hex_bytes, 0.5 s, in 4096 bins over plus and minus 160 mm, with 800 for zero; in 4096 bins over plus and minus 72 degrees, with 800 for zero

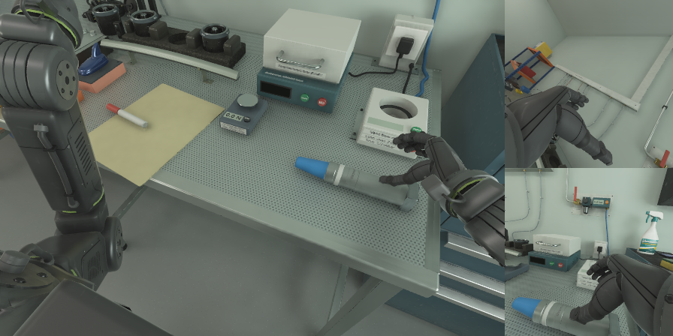R 238 349 311, -42 72 55, 47 -34 81, 62, tips 13 2 104, 18 77 105, 3 77 105, -10 77 102, -24 78 90. L -199 88 447, 60 -14 79, 77 38 -52, 81, tips 13 10 103, 18 -89 104, 3 -89 105, -11 -90 102, -24 -88 86. Camera 459, 0 76 65, 100 0 0

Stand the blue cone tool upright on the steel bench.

7DD7E085584B7897CA3A9800800800800800800800800800800800800800800800800800800800800800000800800800800800800800800800800800800800800800
